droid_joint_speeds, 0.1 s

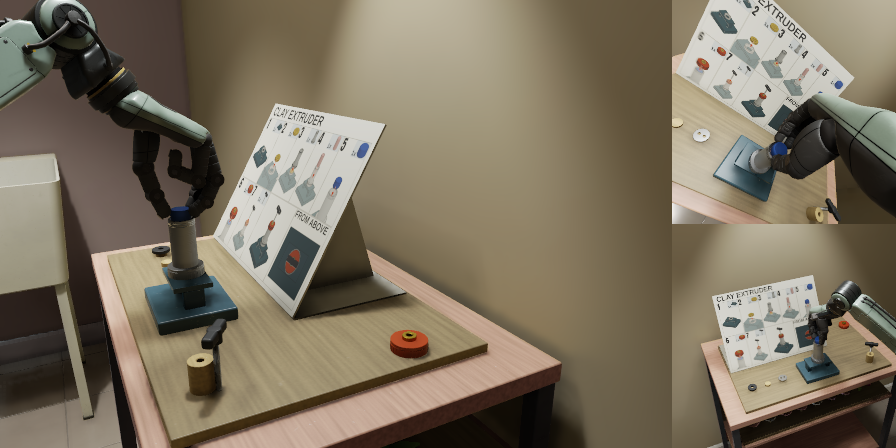R joints -52 6 112 -21 -87 31, 435 369 177, 0 0 -100, 96 29 0, 21, tips 20 33 149, 31 74 151, 8 74 150, -14 52 67. Torso joints 806. Camera 544 -419 376, 14 95 -29, 99 -15 -1

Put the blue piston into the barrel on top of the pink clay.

[0.00, 0.07, 0.08, 0.00, -0.14, -0.05, 0.80, 0.001, -0.013, -0.002, 0.001, 0.010, 0.001, 0.000, 0.011, -0.001, 0.000, 0.000, 0.000, 0.000]
